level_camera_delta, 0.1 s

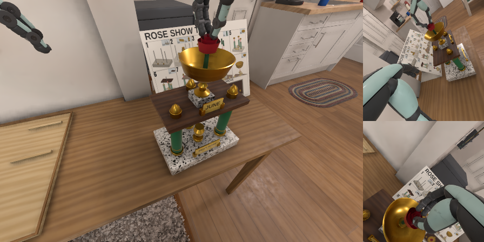R 46 57 254, -1 100 -2, -44 1 90, 10, tips 13 28 104, 20 51 104, 5 51 103. L -210 66 129, 3 100 0, -55 2 -84, 81, tips 12 25 95, 18 -103 96, 4 -103 97. Base. Head 0 21. Camera 375, 0 73 68, 100 0 0

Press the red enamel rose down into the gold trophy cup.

R499497504499500500508t500494501i500507501m501506502 L500500502t500500500i500500500m500500500 B500500500
